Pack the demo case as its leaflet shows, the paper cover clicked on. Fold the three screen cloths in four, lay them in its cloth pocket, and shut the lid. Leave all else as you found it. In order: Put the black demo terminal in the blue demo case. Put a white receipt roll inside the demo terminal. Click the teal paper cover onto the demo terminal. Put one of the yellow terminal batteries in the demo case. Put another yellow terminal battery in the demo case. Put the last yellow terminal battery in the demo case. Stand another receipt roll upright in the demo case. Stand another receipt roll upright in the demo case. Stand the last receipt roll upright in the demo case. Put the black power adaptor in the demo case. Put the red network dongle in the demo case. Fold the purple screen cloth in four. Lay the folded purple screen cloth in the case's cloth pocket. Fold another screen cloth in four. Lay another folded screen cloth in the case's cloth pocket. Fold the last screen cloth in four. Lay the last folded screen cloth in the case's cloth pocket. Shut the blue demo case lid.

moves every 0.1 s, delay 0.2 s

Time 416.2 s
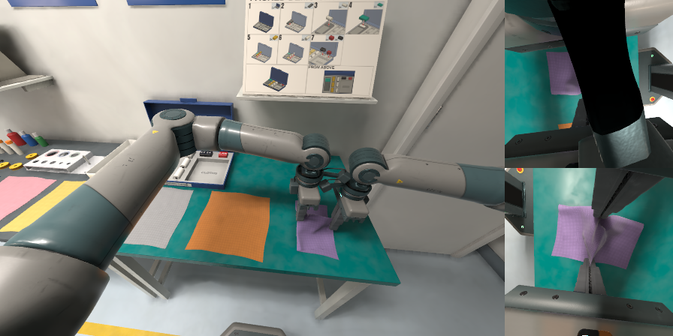C540 R568627333499600500511500599002e645556296 L540622337505600499489499401002e453548350 E506540

R498482500500500502500 L499496500
R498482500e501489499 L499491499e499500500
R499480500 L499485499e499494500
R499480500 L499482499e502489499
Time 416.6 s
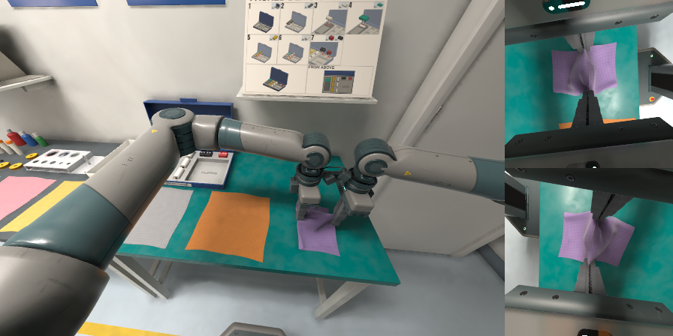C540 R568621333497600500511500599002e645553295 L540620337505600499489499401002e453548350 E506540

R499479499 L499481499e502487499
R499480499 L499481498e502489499
R499479500 L500480499
R499481500 L499482499
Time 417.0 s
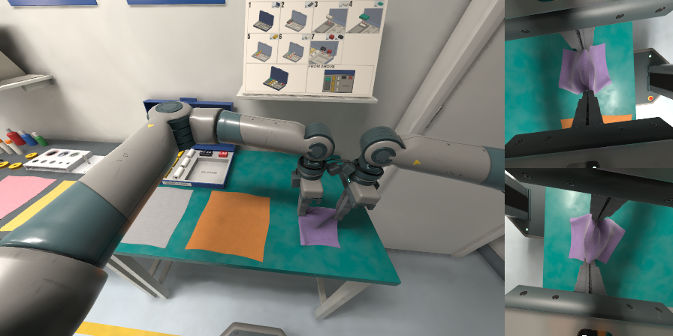C540 R568613333497600500511500599002e645548295 L540613337505600499489499401002e453543350 E506540

R499482499 L499482499
R499482499 L499482499
R499482499 L499482499
R499482499 L499482499
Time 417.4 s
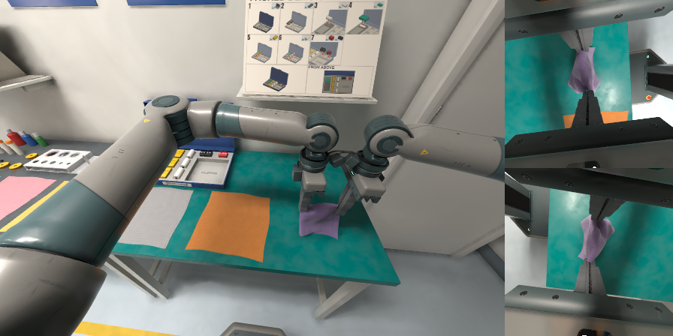C540 R568607333497600500511500599002e645545295 L540607337505600499490499401002e452539349 E506540

R499482499 L499482499
R499481499 L499482499
R499483499 L499483499
R498488499 L499488499
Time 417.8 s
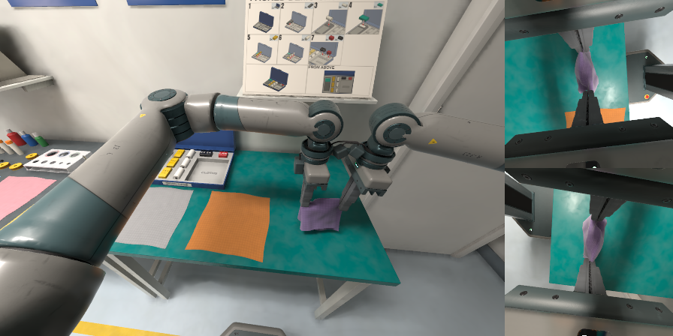C540 R568601333497600500511500599002e645542295 L540601337505600499490499401002e452536349 E506540

hold
hold
hold
hold
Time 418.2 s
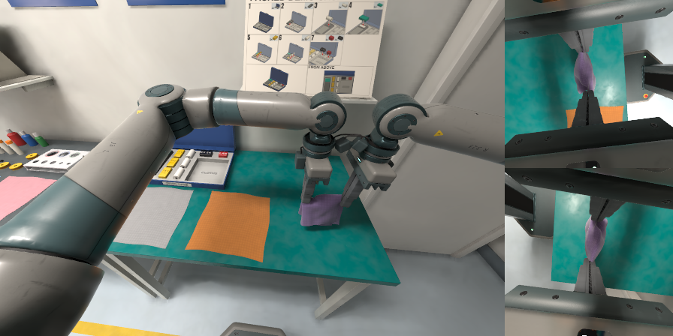C540 R568598333497600500511500599002e645541295 L540598337505600499490499401002e453534349 E506540

hold
hold
hold
hold
